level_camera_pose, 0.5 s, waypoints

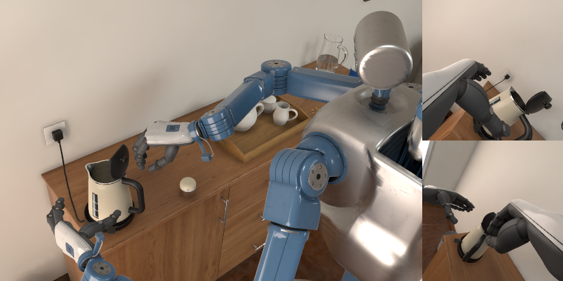R -137 944 1005, -39 92 3, -92 -39 8, 10, tips 22 51 175, 30 81 177, 6 83 178, -18 85 173, -39 87 155. L -309 1040 898, 17 17 97, 99 1 -17, 136, tips 22 25 170, 29 -157 172, 5 -159 173, -18 -158 168, -40 -155 141. Camera 2039, 4 64 77, 100 -7 0
R466736501461592503408461508010t500500500i500500500m500500500r500500500l500500500 L423760475517517597599501483136t500500500i500500500m500500500r500500500l500500500

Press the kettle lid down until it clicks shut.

R465735499459591501409459504013t500498502i500502501m500501500l501500500 Lt500501500l500498499
